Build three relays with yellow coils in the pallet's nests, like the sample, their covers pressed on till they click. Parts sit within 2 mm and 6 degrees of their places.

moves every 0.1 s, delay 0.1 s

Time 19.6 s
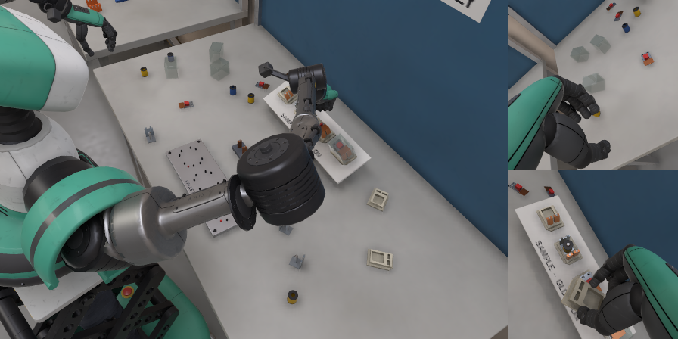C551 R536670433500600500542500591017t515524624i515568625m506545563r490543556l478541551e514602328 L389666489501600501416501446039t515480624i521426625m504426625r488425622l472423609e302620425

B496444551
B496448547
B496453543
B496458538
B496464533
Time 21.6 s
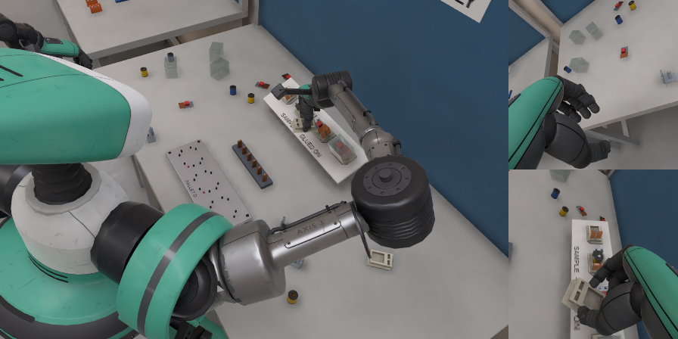C551 R530673428501600500480500598017t515524624i515568625m506545563r490543556l478541551e547609322 L385666459500600501430501429039t515480624i521426625m504426625r488425622l472423609e313620377

R473512478499469501500e506514494
R473511477499469501500e503507496
R473512477500469501500e502505498
R474514476500469501500e501503500
R473515476499469501500
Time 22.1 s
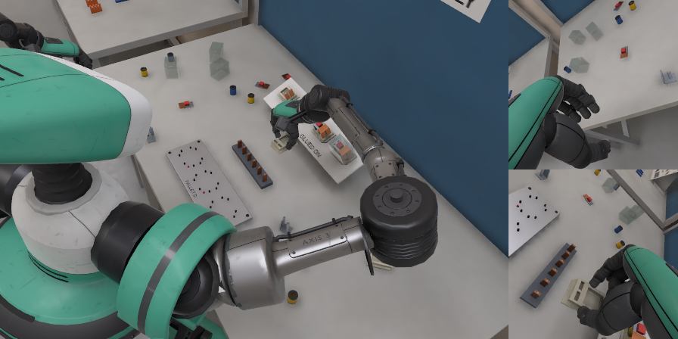C551 R517679416500600500433500574017t515524624i515568625m506545563r490543556l478541551e549613319 L385666459500600501430501429039t515480624i521426625m504426625r488425622l472423609e313620377

R473514478499469500500
R472513479499469500500e500507510
R472513478499469501500e498502512
R473511478499469501500e497502515
R474510479500469501500t500514496e497502515
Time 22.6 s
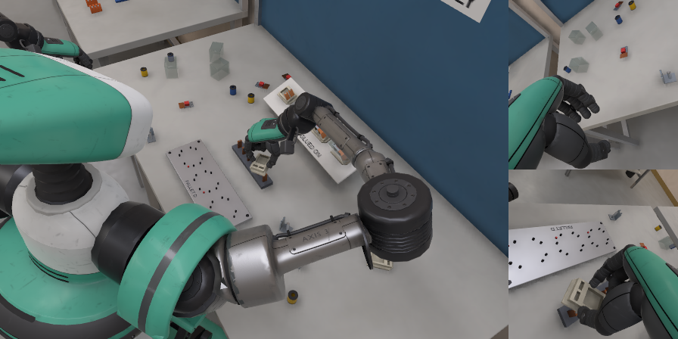C551 R503686405500600499404501529017t515524624i515568625m506545563r490543556l478541551e549615324 L385666459500600501430501429039t515480624i521426625m504426625r488425622l472423609e314621377

R474511478500469501500e497506517
R474512477499469500500
R473513477499469500500
R473511479500470500500
R474512479500471501500
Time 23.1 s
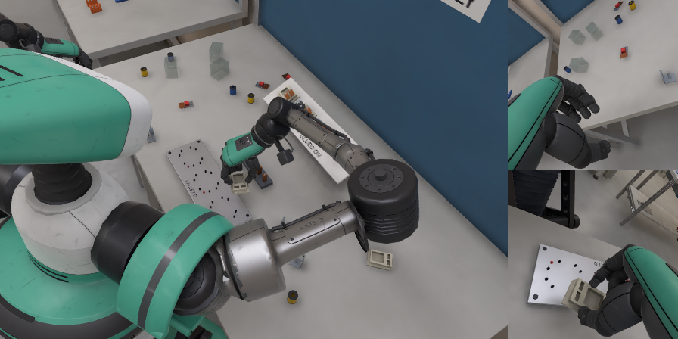C551 R488692392500600500405500470017t514524624i515568625m506545563r490543556l478541551e547618333 L385666459500600501430501429039t515480624i521426625m504426625r488425622l472423609e313620377

R476514480499473501500
R484517485499482500500
R492518492500491500500
R499516497
R501512499e498500504
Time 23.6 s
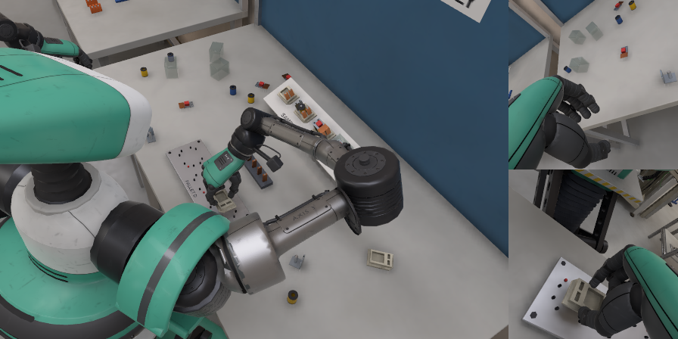C551 R482700387500600499414500449017t514524624i515568625m506545563r490543556l478541551e545621340 L385666459500600501430501429039t515480624i521426625m504426625r488425622l472423609e313620377

R501506499
R500502500
hold
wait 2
R500500498499501500500
R499501497
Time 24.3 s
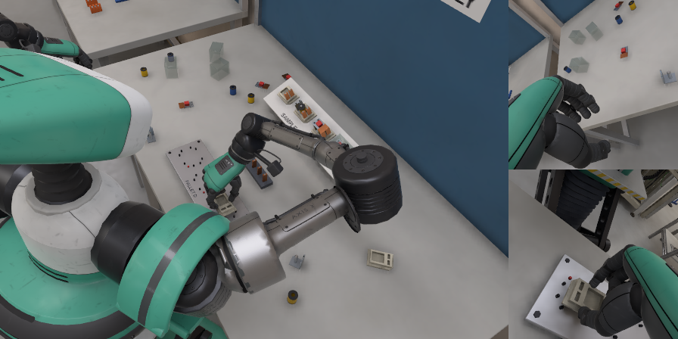C551 R483702387500600498413499450017t514524624i515568625m506545563r490543556l478541551e544620340 L385666459500600501430501429039t515480624i521426625m504426625r488425622l472423609e313620377

R499502497499501501500
hold
R500503500
R500504500
R500507500e497499505
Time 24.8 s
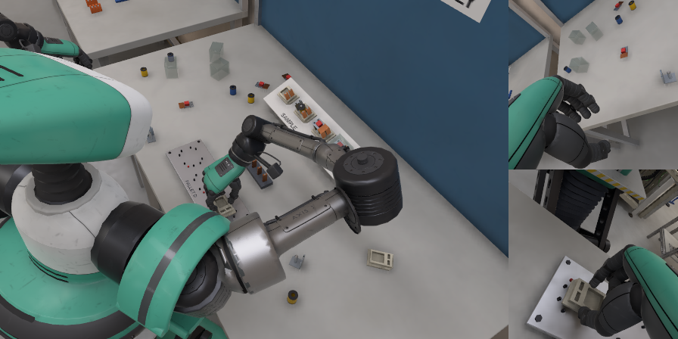C551 R482703386499600498413498451017t514524624i515568625m506545563r490543556l478541551e544621340 L385666459500600501430501429039t515480624i521426625m504426625r488425622l472423609e313620377

R501507500e497496504
R501505500
hold
Rt502514497
hold
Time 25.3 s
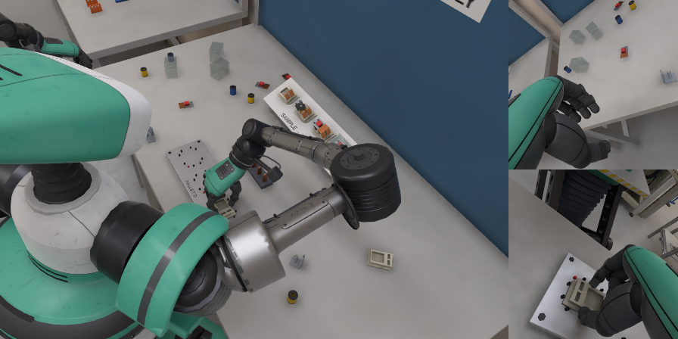C551 R483705386499600498413498451017t514524624i515568625m506545563r490543556l478541551e544620341 L385666459500600501430501429039t515480624i521426625m504426625r488425622l472423609e313620377

hold
Rt501507499i501493499
Rt499500500i500500501
Rt500499500i500501500
Rt500499500i500501500
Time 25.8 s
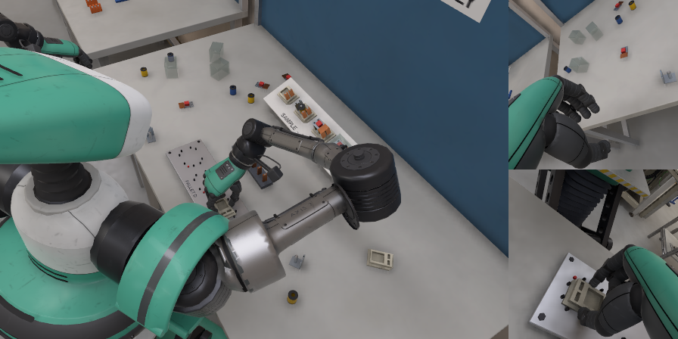C551 R483705386499600498413498451020t514522624i514569626m506545563r490543556l478541551e544620341 L385666459500600501430501429039t515480624i521426625m504426625r488425622l472423609e313620377

Rt500498500i500502499
Rt500497500i500502500
Rt500492500i500508500m500499504r500499504l500499502
Rt501494500m500500506l501498505
Rm500500506r500498507
Rm500500506
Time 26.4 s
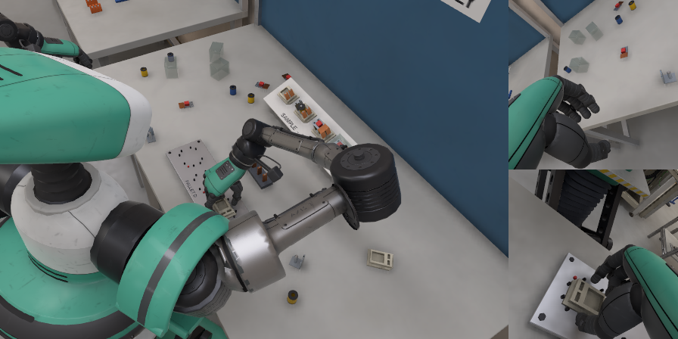C551 R483705386499600498413498451031t515515624i514578626m506545569r490541562l479539556e544620341 L385666459500600501430501429039t515480624i521426625m504426625r488425622l472423609e313620377

Rm500499505r500501503l500500502
Rm500499504r500500502l500500502
Rr500500502
Rr500499502l500500502
R500493500
R501481501
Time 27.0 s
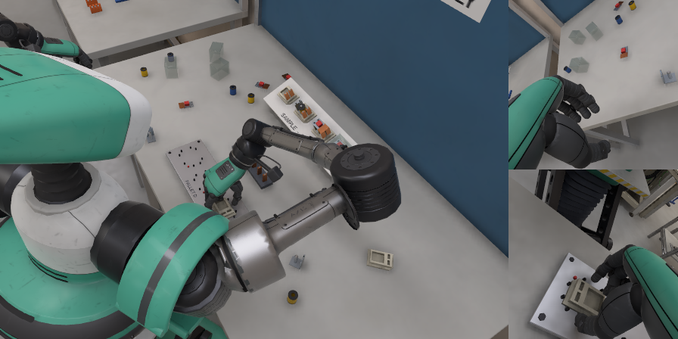C551 R483705386499600498413498451031t515515624i514578626m506544574r490541565l478539559e544620341 L385666459500600501430501429039t515480624i521426625m504426625r488425622l472423609e313620377

R501470501
R500465501
R500464501
R499464500
R499466500
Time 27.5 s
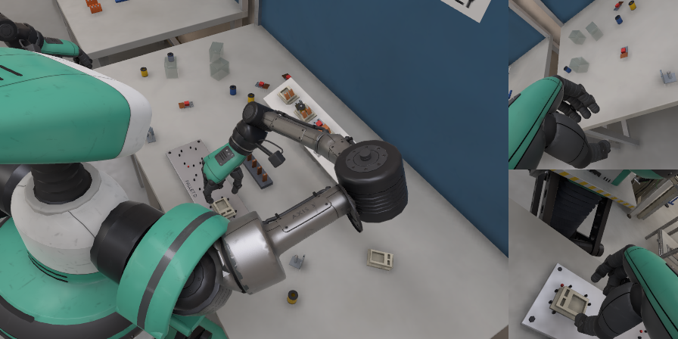C551 R483688387499600498413498451031t515515624i514578626m506544574r490540566l478539559e544613337 L385666459500600501430501429039t515480624i521426625m504426625r488425622l472423609e313620377

R498470500
R499478500
R500489500
hold
hold
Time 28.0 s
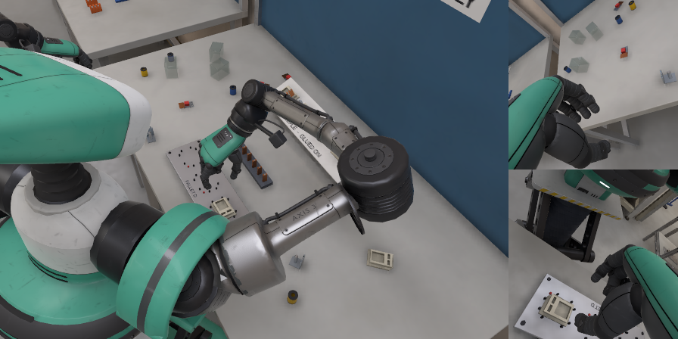C551 R482679387499600498413498451031t515515624i514578626m506544574r490540566l478539559e544610335 L385666459500600501430501429039t515480624i521426625m504426625r488425622l472423609e313620377

hold
R501500500500500499500
R505500499500502498500
R513500499499505495500
R524500498499509492500
R535499497499513488500
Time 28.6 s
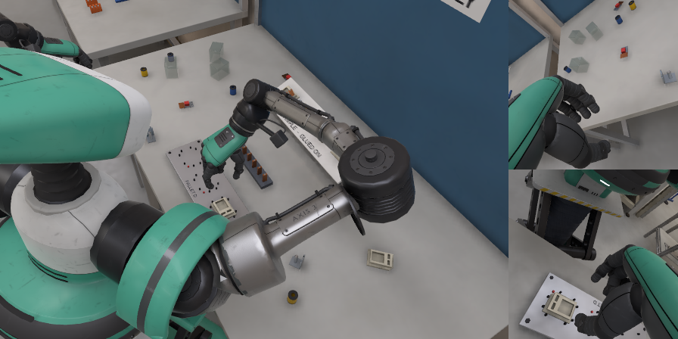C551 R486679386504600497411502455031t515515624i514578626m506544574r490541566l478539559e544608332 L385666459500600501430501429039t515480624i521426625m504426625r488425622l472423609e313620377

R545497494499518485500
R552496491499522483500
R558495488500526481500
R562494484500530481500
R563493479500533481500
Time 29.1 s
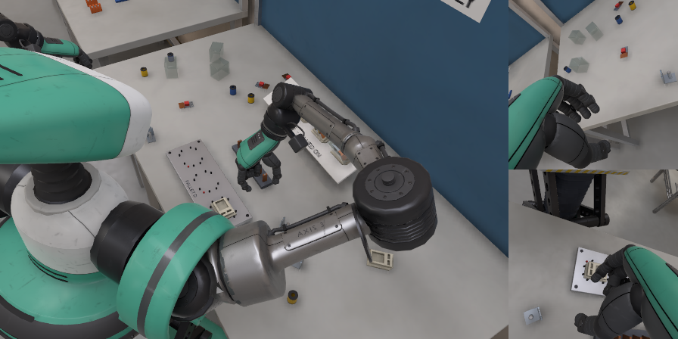C551 R512677382529595490404528489031t515515624i514578626m506544574r490541566l478539559e547605315 L385666459500600501430501429039t515480624i521426625m504426625r488425622l472423609e313620377

R562493474501536482500e501501451
R558495472502539483500e500508450
R552498471503541485500e499515451
R545502472504541488500e499523454
R537506476506540490500e499530459
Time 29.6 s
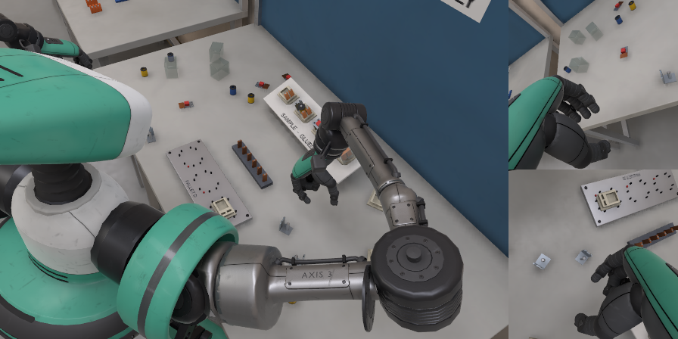C551 R543676367539586467433551554031t515515624i514578626m506544574r490540566l478539559e547611290 L385666459500600501430501429039t515480624i521426625m504426625r488425622l472423609e314621377

R528511482508539493500e499538466
R518515490509538495500e499543475
R510516500510535497500e498545484
R502516511511532499500e499545491
R495514520512529500500e500546500
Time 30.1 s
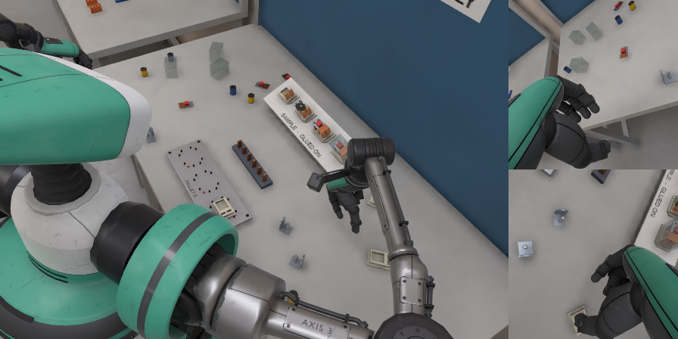C551 R552683364520590462483542589031t515515624i514578626m506544574r490540566l478539559e547633278 L385666459500600501430501429039t515480624i521426625m504426625r488425622l472423609e313620377

R489511527513526501500e501545509
R484504535514522501500e502541516
R480502537514519502500e502535521
R478497539514516502500e502529525
R477494538513513502500e501525526
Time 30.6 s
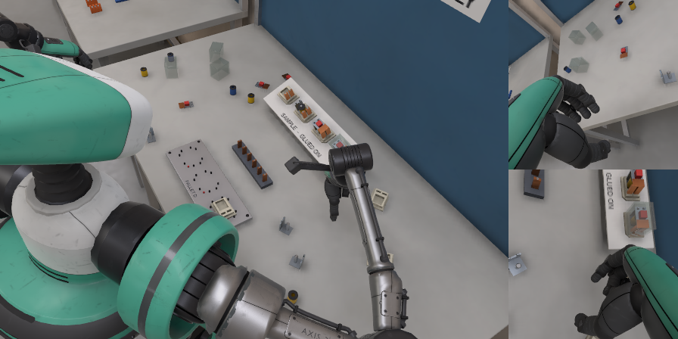C551 R544686380506597477516522596031t515515624i514578626m506544574r490540566l478539559e548653286 L385666459500600501430501429039t515480624i521426625m504426625r488425622l472423609e313621377

R477491535513511502500e500520526
R478489531512509502500e500515523
R480490525510506502500e500511520
R483491520508504501500e500507517
R488493514506503501500e500504512
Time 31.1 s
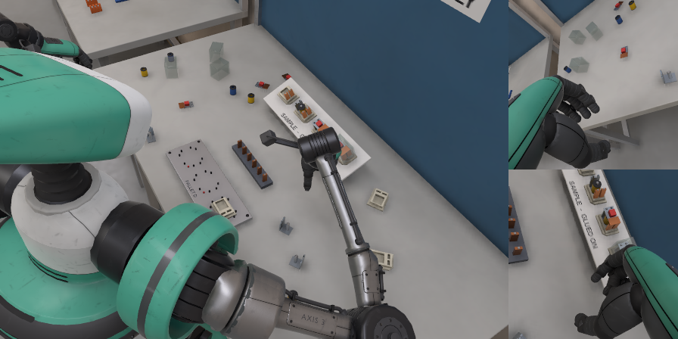C551 R533681396500600495531504595031t515515624i514578626m506544574r490540566l478539559e548660298 L385666459500600501430501429039t515480624i521426625m504426625r488425622l472423609e313620377

R493495509504502501500e500502507
hold
hold
hold
hold
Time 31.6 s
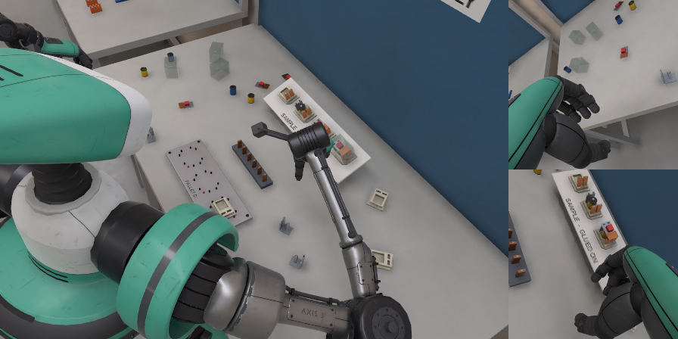C551 R531679400499600500533500594031t515515624i514578626m506544574r490540566l478539559e548661300 L385666459500600501430501429039t515480624i521426625m504426625r488425622l472423609e313620377

R511497499501493499500t500498500i501502500
R522494498502484498500t500497500i501504500
R532491497503477498500i500503500
R536490498503473498500
R539490499503471497500
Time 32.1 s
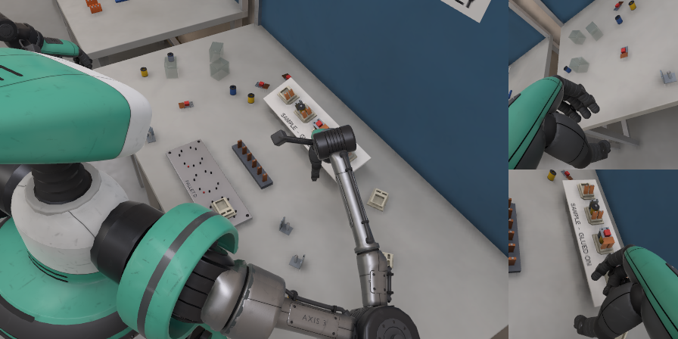C551 R542677399502600503505497600035t515512624i515582626m506544574r490540566l478539559e549655293 L385666459500600501430501429039t515480624i521426625m504426625r488425622l472423609e313620377

R539490501503470496500
R539492500503470496500
R539496499503470496500
R540505497502470495500
R540514498502470494500
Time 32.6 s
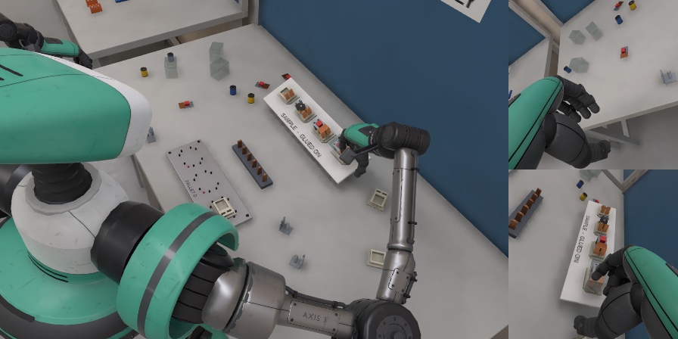C551 R562674399505599509455494589035t515512624i515582626m506544574r490540566l478539559e549657299 L385666459500600501430501429039t515480624i521426625m504426625r488425622l472423609e313620377

R538526498502471494500
R536535498501473494500
R535542499501475494500
R533543501501476494500
R525541501500482495500
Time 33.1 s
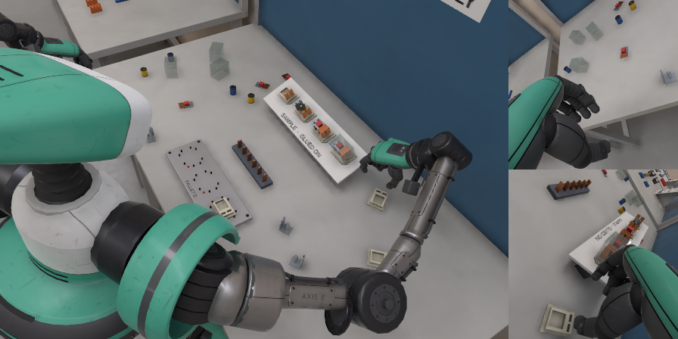C551 R581694398508598516417497556035t515512624i515582626m506544574r490540566l478539559e548660315 L385666459500600501430501429039t515480624i521426625m504426625r488425622l472423609e313620377

R516536500500488496500
R508527499
R503517499
R500508499
hold
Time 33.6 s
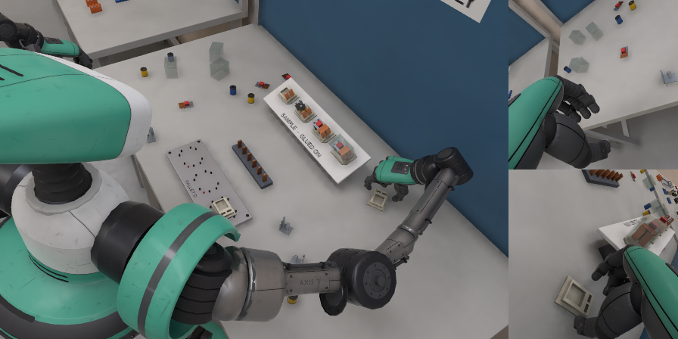C551 R584704398509598517413500550035t515512624i515582626m506544574r490540566l478539559e547661321 L385666459500600501430501429039t515480624i521426625m504426625r488425622l472423609e313620377

hold
hold
R500504501
R500509502
R500513501
R500512500
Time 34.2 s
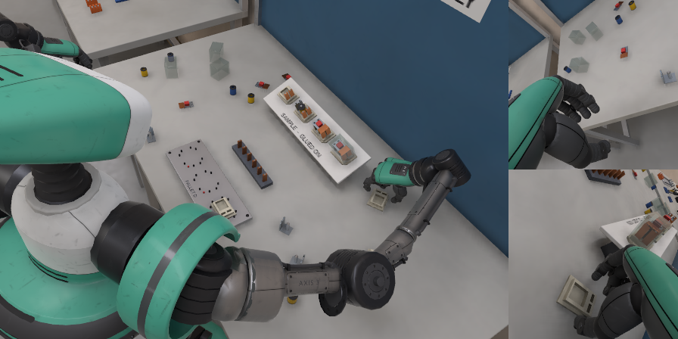C551 R584706398509598517413500550035t515512624i515582626m506544574r490540566l478539559e546662322 L385666459500600501430501429039t515480624i521426625m504426625r488425622l472423609e313620377

R500508500
hold
hold
Rt500504500i500497500
Rt500506500i500495500
Ri500495500
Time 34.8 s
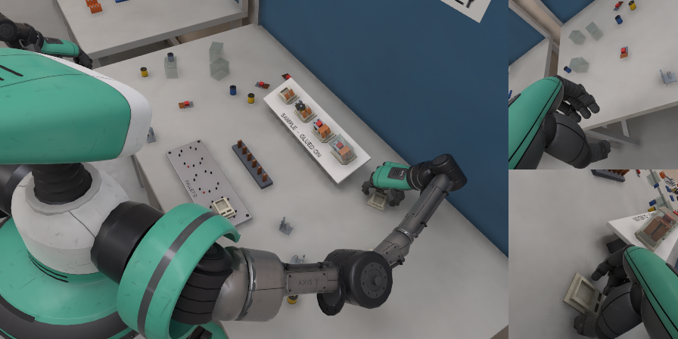C551 R584709398509598516413500550031t515515624i515579626m506544574r490540566l478539559e546663322 L385666459500600501430501429039t515480624i521426625m504426625r488425622l472423609e313620377

Rt500504500i500495500
Rt500503500i500494500
Rt500503500i500494500
Rt500504500i500494500
Rt500504500i500498500
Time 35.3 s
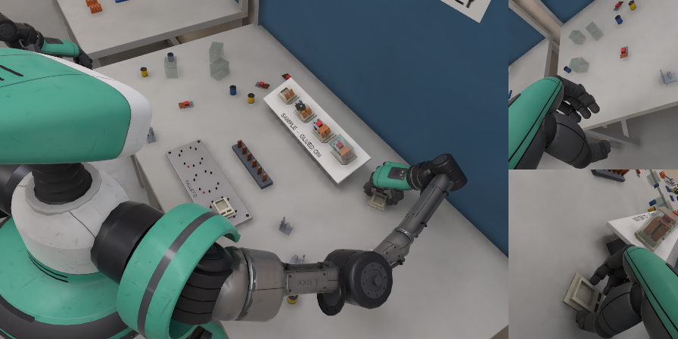C551 R584709398509598517413500550023t515520624i515572626m506544574r490540566l478539559e546663322 L385666459500600501430501429039t515480624i521426625m504426625r488425622l472423609e313620377

Rt500502500i500496499
Rt500506499i501491498m500500498r500500499l501500499
R500500500m500500497r500500497l501500497
Rt501507499i501491499m500500497
Rt501508498i501491498m500500497r500500497
Rt501510498i501490498m500500497r500500497l500500498
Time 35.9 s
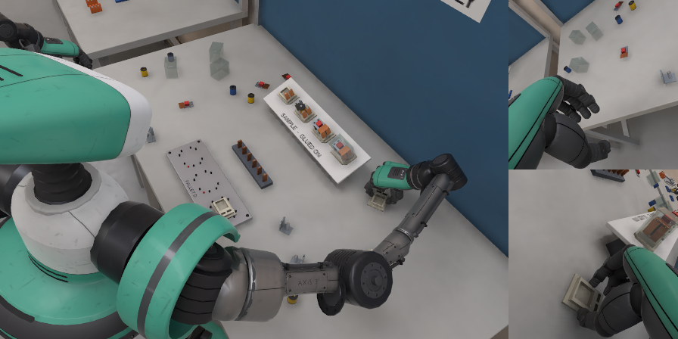C551 R584709399509598517413500550018t515522624i515567625m506544571r490540563l479539557e546663322 L385666459500600501430501429039t515480624i521426625m504426625r488425622l472423609e313620377

R501500499t501512498i502489497m500500497l500500498
R500495499t500510498i501491498m500500497r500500497l500501498
R500490500t500508499i501492499m500500497l501501498
R500484500t500506499i500494499m500500497r500501498l500501498
R500483500m500501498
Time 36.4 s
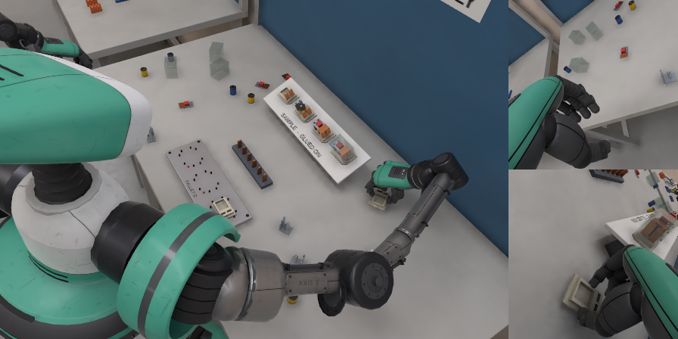C551 R584706398509598516413500550018t515523624i515567626m506544566r490540559l479540553e547662321 L385666459500600501430501429039t515480624i521426625m504426625r488425622l472423609e313620377

R500488499t501506499
Rr499501499
hold
hold
hold
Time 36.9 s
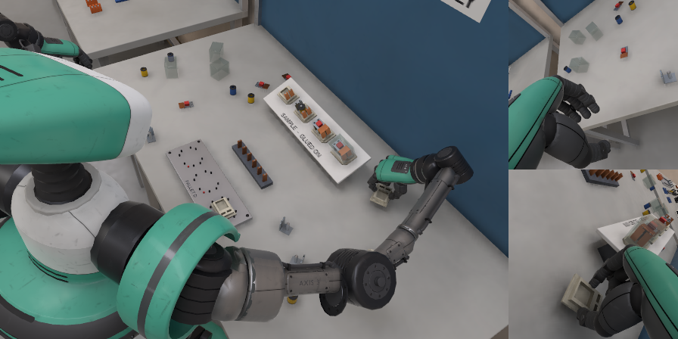C551 R584703398509598516413500550018t515522624i515567626m506545564r490542558l478541552e547661321 L385666459500600501430501429039t515480624i521426625m504426625r488425622l472423609e313620377

R494486500499502500500
R487472501499506501500
R480459502499510501500
R475455502499513502500t500507499i501493498m500500501e505494477
R470452502500516502500i501494498
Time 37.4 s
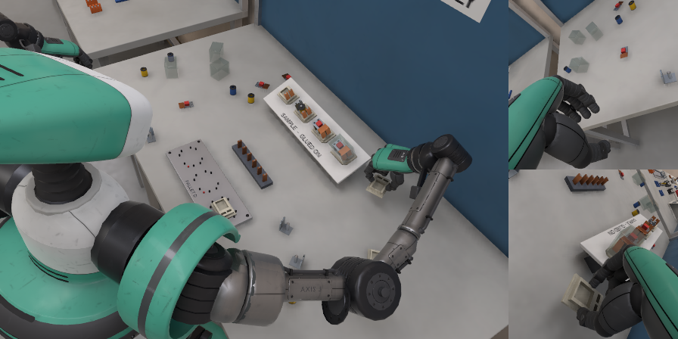C551 R576686399510599513422500563018t515522624i515567625m507544565r490542558l478541552e549660314 L385666459500600501430501429039t515480624i521426625m504426625r488425622l472423609e313620377

R465455502499518503500t500508499i502492498
R459460504499521503500t500510498i502491498m500500499r500501499l500501499
R455468506499523503500t500511498i501489498m500500498
R449483506499526503500t501512497i501488497r500501499
R444496506499529504500t501513497i501487496r500501499
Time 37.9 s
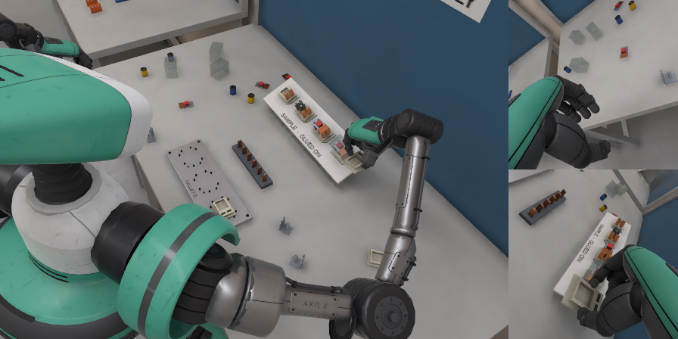C551 R553671401511599507453499588018t515523624i515567625m507544563r490543557l478542552e550657304 L385666459500600501430501429039t515480624i521426625m504426625r488425622l472423609e313620377

R442508505499530503500t501514497i502486496
R443514506499529502500
R446517506499528502500m500501499l500500499
R447517507499529501500
R447516506499529501500
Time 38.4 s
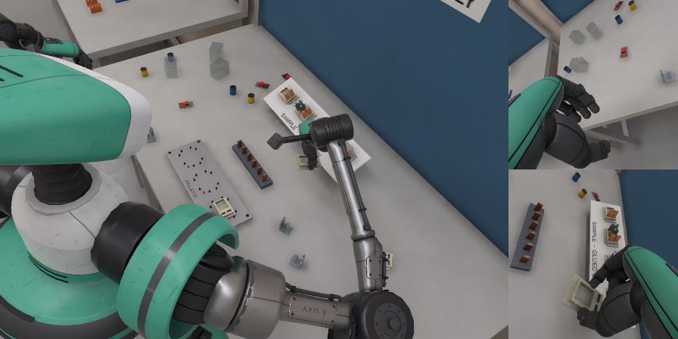C551 R529678404510599500496500600018t515523624i515566625m507545562r490543556l478542551e548661304 L385666459500600501430501429039t515480624i521426625m504426625r488425622l472423609e313620377

R445515506499529500500
R445516507498529499500
R446515508498529498500
R453513507499525498500
R461511505499521498500e478506546
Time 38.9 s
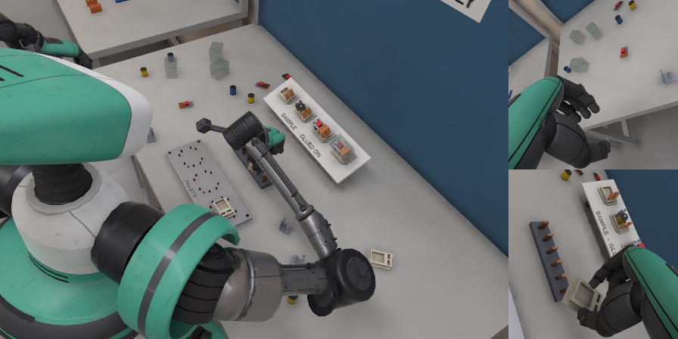C551 R501686407510599493547501588018t515523624i515566625m507545562r490543556l478542551e539673330 L385666459500600501430501429039t515480624i521426625m504426625r488425622l472423609e314620377

R464510504499518499500e494476543
R464510504499518499500e504444548
R465510503498519498500e500429551
R466510503498520498500e485432552
R461512504498521498500e468442553
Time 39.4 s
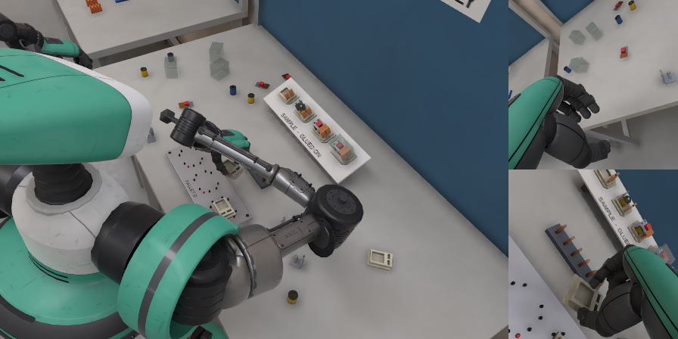C551 R484691408511599489570501571018t515523624i515566625m507545562r490543556l478542551e535649354 L385666459500600501430501429039t515480624i521426625m504426625r488425622l472423609e313620377

R456516505499523497500e454455552
R465518504499518498500e458471538
R481519502500510499500e475485519
R495518500e489493507
R499513500e495495503
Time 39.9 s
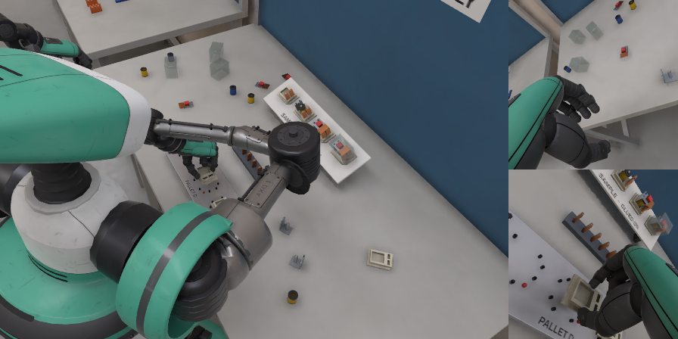C551 R471700410511598485586498552018t515523624i515566625m507545562r490543556l478542551e519636370 L384666459500600501430501429039t515480624i521426625m504426625r488425622l472423609e313620377

R500508500t502513497i502488497e498497501
Rt501511498i501490498
Rt501506499i501494499
Rm500499501r500499500l501500501
Rm500499502r500499501
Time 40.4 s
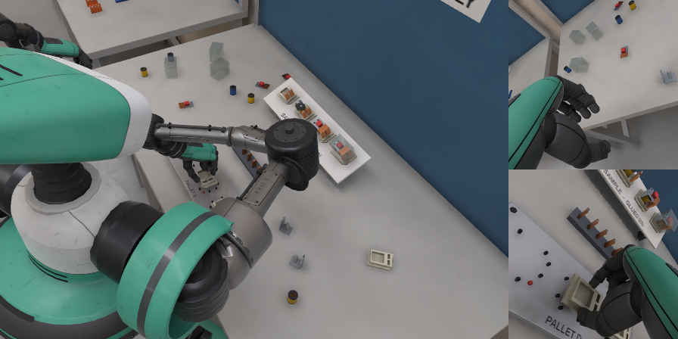C551 R471702410511598485585499552018t515522624i515567626m507545563r490543556l478542551e519635370 L385666459500600501430501429039t515480624i521426625m504426625r488425622l472423609e313620377

R501500500500501500500l501500502
R500501500e499497501
R500503499500501500500e497493502
R500503499e497492502
R501504499e498494501
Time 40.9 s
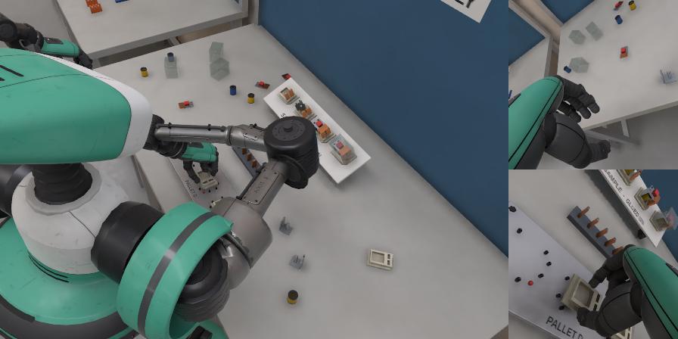C551 R471703410511598485586498551018t515522624i515567626m507544564r490542557l478542552e518633370 L385666459500600501430501429039t515480624i521426625m504426625r488425622l472423609e313621377

R501507500e498499501
R501508500
hold
R500501500
Rt500508499i501492498m500500501
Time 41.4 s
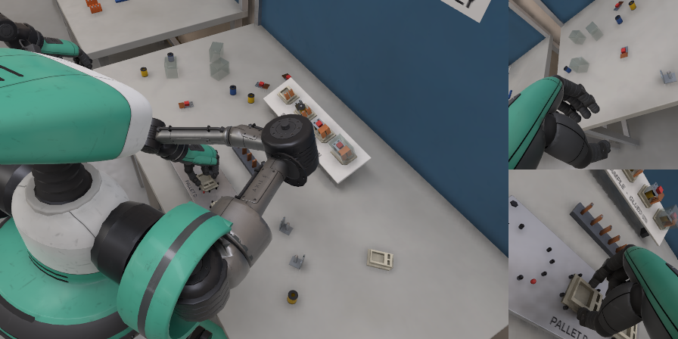C551 R471706410511598485586499551018t515522624i515567625m507544565r490542557l478542552e518633371 L385666459500600501430501429039t515480624i521426625m504426625r488425622l472423609e313620377

Rt500506499i501493498
Rt500505499i500495498
Rt500502500i500498500
Rt501500500i500500501m500500499
R500500500t500499500i500501500
Rt500498500i500502500
Rt500497500i500502500
Rt500495500i500505500m500500501
Rt500491500i500509500m500499505r500500503l500498503
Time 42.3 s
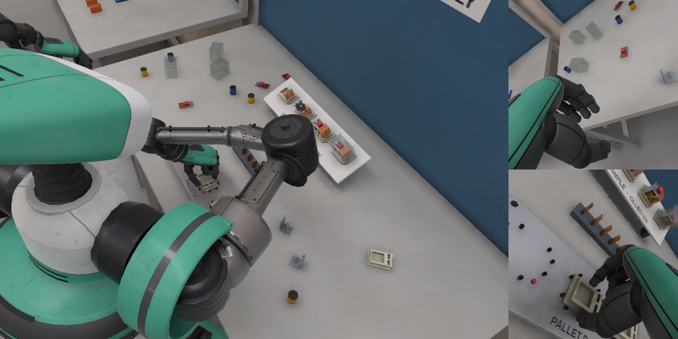C551 R471706410511598485586499551026t515518624i515572626m507544565r490542557l478542553e518633371 L385666459500600501430501429039t515480624i521426625m504426625r488425622l472423609e313620377

Rt500494500m500500506r500500504l500499503
Rt500499500m500500506r500500504
Rm500500505r500500503l501498503
Rl501498503
R500499500m500500502r500500502l501499503
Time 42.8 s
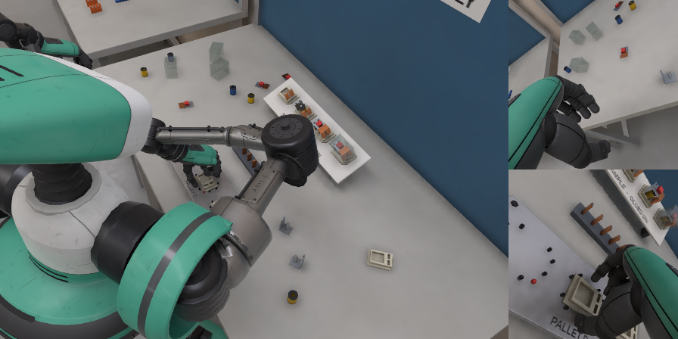C551 R471706410511598485586499551031t515515624i515578626m507544573r490542563l479539557e518633371 L385666459500600501430501429039t515480624i521426625m504426625r488425622l472423609e313620377

R504489499m500500501r500500502
R511478498500499500500e511481492
R528476496500496501500r500499501l500500501e522462481
R544483494500493502500t500499500i500501500e532457469
R554489491501491503500t500497500i500503500r500499501e541467457
